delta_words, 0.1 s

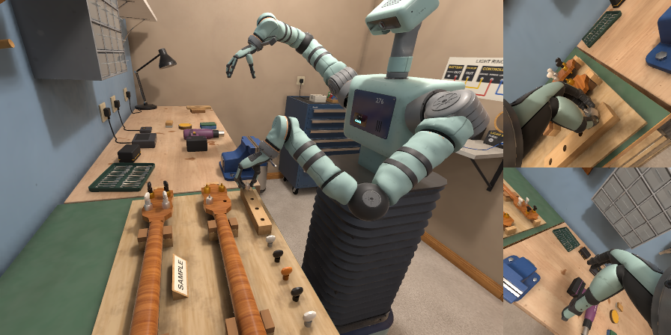R -36 65 1004, 0 100 0, -96 0 -27, 81, tips 13 -10 103, 18 89 104, 3 90 105. L 9 358 650, 0 100 0, 96 0 27, 13, tips 13 -29 104, 20 -54 105, 6 -55 105. Base. Camera 423, 2 42 91, 100 -6 0

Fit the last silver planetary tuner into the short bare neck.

R right 0 L left 1 up 26 tipaway 0 close 13t501492498i499504499m500503499 B500500500
